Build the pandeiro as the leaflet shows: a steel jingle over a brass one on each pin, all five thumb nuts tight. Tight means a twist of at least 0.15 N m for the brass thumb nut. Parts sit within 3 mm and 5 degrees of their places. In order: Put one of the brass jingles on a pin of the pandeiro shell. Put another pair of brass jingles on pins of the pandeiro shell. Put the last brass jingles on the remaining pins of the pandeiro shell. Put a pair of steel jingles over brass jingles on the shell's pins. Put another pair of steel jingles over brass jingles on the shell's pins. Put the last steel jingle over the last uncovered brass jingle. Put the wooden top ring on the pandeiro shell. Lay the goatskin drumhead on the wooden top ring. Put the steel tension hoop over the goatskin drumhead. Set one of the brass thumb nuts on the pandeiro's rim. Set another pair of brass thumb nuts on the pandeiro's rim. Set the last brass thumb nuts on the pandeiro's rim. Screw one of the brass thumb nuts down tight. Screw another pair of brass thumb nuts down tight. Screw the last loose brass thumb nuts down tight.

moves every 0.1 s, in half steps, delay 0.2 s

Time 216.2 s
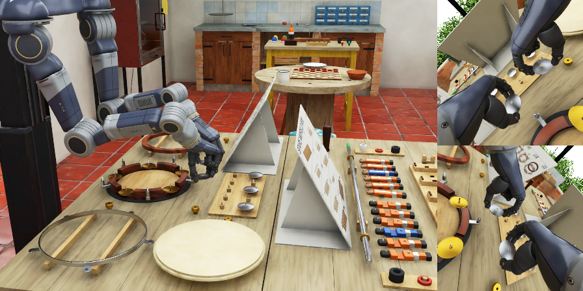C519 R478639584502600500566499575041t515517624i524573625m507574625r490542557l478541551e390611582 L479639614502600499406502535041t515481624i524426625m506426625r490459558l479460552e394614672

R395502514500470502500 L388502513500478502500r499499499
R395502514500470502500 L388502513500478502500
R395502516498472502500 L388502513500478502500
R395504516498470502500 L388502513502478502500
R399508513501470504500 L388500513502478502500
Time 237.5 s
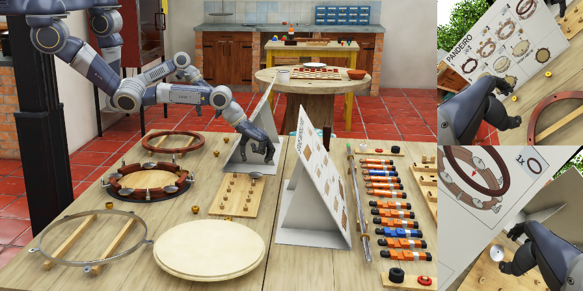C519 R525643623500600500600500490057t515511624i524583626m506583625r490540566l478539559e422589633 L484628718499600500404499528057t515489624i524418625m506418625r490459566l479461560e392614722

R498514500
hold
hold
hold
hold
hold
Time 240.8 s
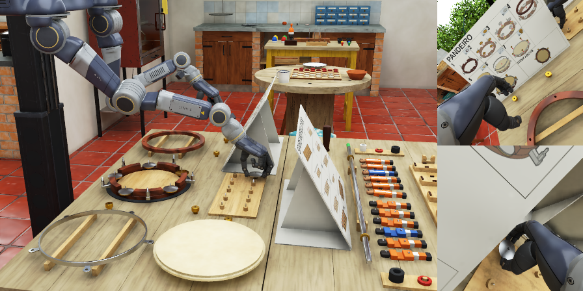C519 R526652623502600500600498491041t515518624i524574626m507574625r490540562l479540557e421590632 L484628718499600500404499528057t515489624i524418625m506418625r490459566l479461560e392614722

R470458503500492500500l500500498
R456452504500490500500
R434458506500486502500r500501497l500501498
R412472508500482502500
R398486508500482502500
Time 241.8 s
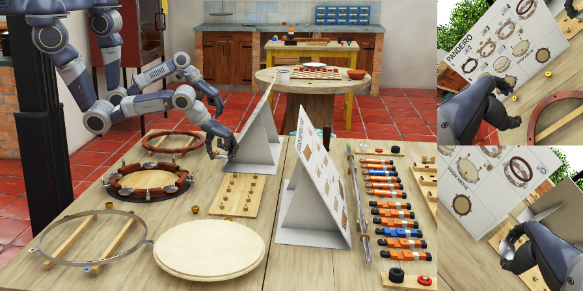C519 R488639627502600500599498515041t515518624i524574626m507574625r490542557l478542551e389610632 L484628718499600500404499528057t515489624i524418625m506418625r490459566l479461560e392614721

R406520509500486502500
R418530509
R440536505
R462532503
R482518501
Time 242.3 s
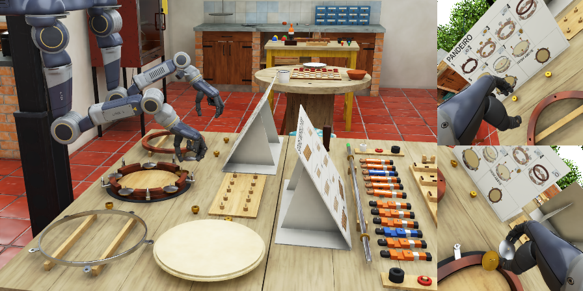C519 R467644629501600500597499525041t515518624i524574626m506574625r490542556l478542551e366614623 L484628718499600500404499528057t515489624i524418625m506418625r490459566l479461560e393613721

R492506501
hold
hold
hold
hold
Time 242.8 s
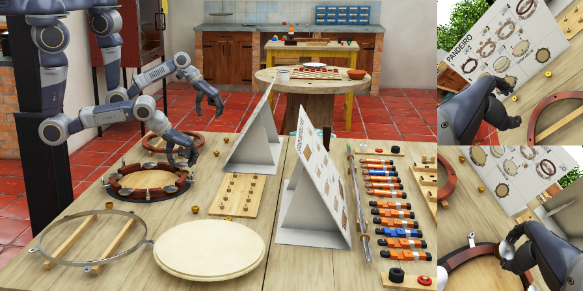C519 R463647630500600500597500525041t515518624i524574626m506574625r490542556l478542551e363614622 L484628718499600500404499528057t515489624i524418625m506418625r490459566l479461560e393613721

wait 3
R500504500
R500510500
R500510500
R498510498
R498512498
R498514500
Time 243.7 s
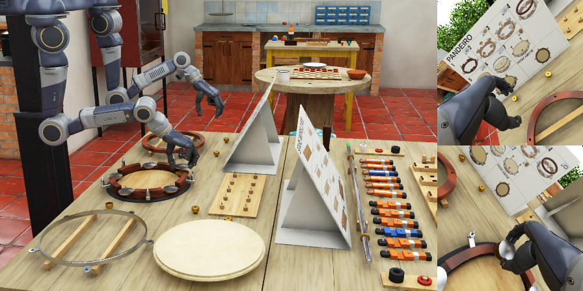C519 R463649630500600500597500525041t515518624i524574626m506574625r490542556l478542551e363614622 L484628718499600500404499528057t515489624i524418625m506418625r490459566l479461560e393613721

R498518500
R498520500
R498514500
hold
hold
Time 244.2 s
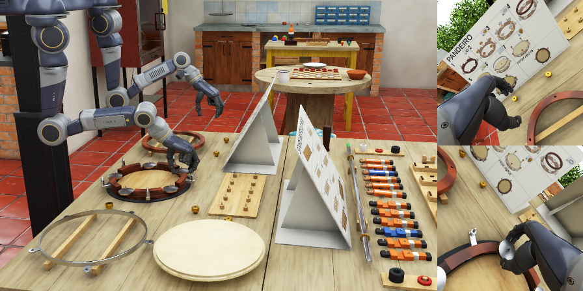C519 R464654630500600500597500525041t515518624i524574626m507574625r490542556l478542551e362614621 L484628718499600500404499528057t515489624i524418625m506418625r490459566l479461560e393613721

hold
Rt501505499i500497499m500498499 L491502506500516500500t500491500i500509500m500508500
Rt500499500i500499500m500499500 L486506511500536500500t500497500i500501500m500501500
Rt500498500i500502500m500502500 L478510514500552500500t500492500i499503500m500503500r500500498l500500498
Rt500498500i500503500m500503500 L475514519500564500500t500496500i500505500m500505500r500501500l501500500
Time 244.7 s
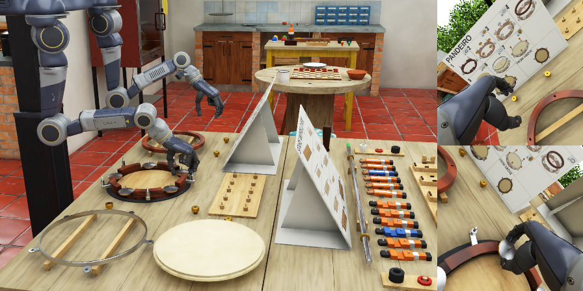C519 R464654629500600500597500525042t515517624i524574625m507574625r490542556l478542551e362614621 L483629719499600501408499540047t515484624i524423625m506422625r490459566l479461560e393613722

Rt500497500i500504500m500504500 L471516521498574500500i500505500m500505500
R498496500t500494500i500508500m500507500r500499502l500499501 L469516522498578500500t499497500i500505500m500505500r500500501l500500501
R498478500t500495500m500506500r501497503l501497503 L469516522500580498500t500499500i500501500m500501500
R498460500500498500500t500497500i500504500r500498506l501498505 L469516522500578500500t500494499i500503499m500503499r500499498l500500499
R497460505500496500500r500499504 L477510516500560500500t500499500i500501500m500501500r500499500l501500500
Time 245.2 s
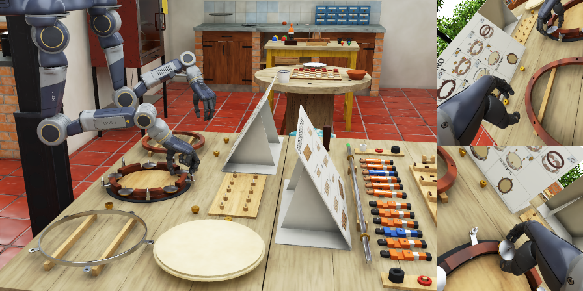C519 R463653630500600500597500525053t514512624i524581626m507580625r490542557l478541551e362614621 L476633724500600500447500585039t515480624i524427625m506426625r490460566l479461560e402612723

R494470509500494500500t501500500r500500503l500500502 L486506511500540500500t500496500i500503500m500503500r500500499l501500499
R492476512500492500500r500500502l500500502 L487504506500532500500t500501501i500500501m500501501r500500501l500500501
R492478512500490500500r500500502 L489504506500530500500t500497500i500501500m500502500l500500499e509496529
R492478512500490500500r500500502 L489504506500530500500t500501500i500499500m500499500l500500501e499496553
R489480518500488500500r500500502l501500502 L489506508500532500500e498494565
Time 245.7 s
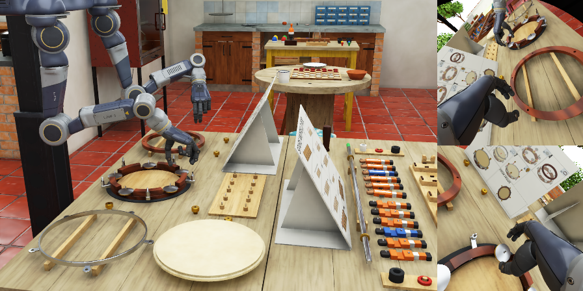C519 R462645632500600500595500530058t515510624i524583626m507583625r490540563l478539556e364614622 L471636727500600500491500600033t515477624i524429626m506429625r490460566l479461559e408610728

R481484532500482500500r500500502 L487506508500536500500m500499500e499490571
R476486539500478500500r500500502 L485506509500538500500e503486571
R477486541500476500500l500500501 L485508507500540500500e506482566
R471490554500468500500 L478514512500534500500e497484551
R462494572500456500500 L464524525500524500500e480494534
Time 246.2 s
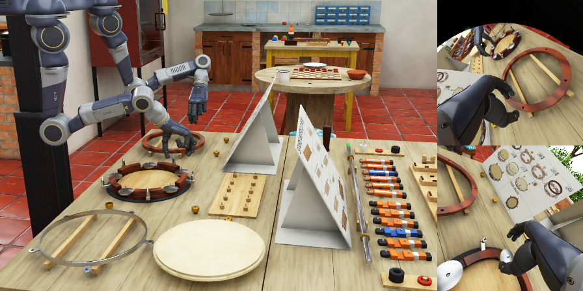C519 R458640640500600500588500547058t515510624i524583626m507583625r490540566l479539559e363614621 L468638730500600500528500596034t515477624i524428625m506428625r490459566l479461560e408608746

R454498583500450502500 L460528527500512500500e471502517
R453498588502450502500 L465526522500504500500e472506505
R453500590502450500500 L476518514
R453502588500448500500
R458508581500456500500
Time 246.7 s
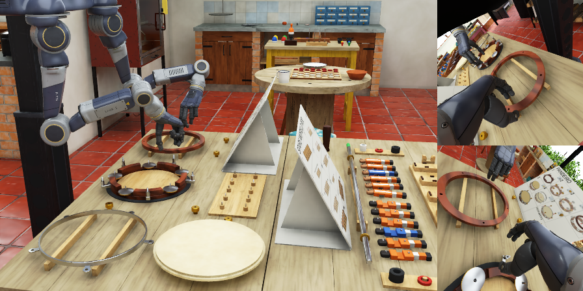C519 R448639660500600500563500577058t515510624i524583626m507583625r490540566l479539559e364614621 L460644736500600500539500592034t515477624i524428625m506428625r490459566l479461560e401608750

R460514574502472500500
R468520559502486500500
R475522539
R484518521
R493508507
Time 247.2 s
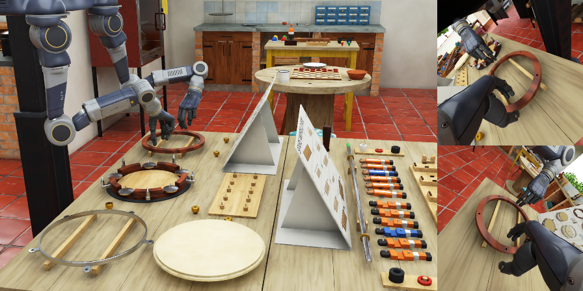C519 R438643680500600500538500592058t515510624i524583626m507583625r490540566l479539559e365614621 L460645736500600500539500592034t515477624i524428625m506428625r490459566l479461560e401608750

hold
hold
hold
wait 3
R498502498t500501500m500499500 L498502498
R498516498t500510500i500491500m500491500 L495516497
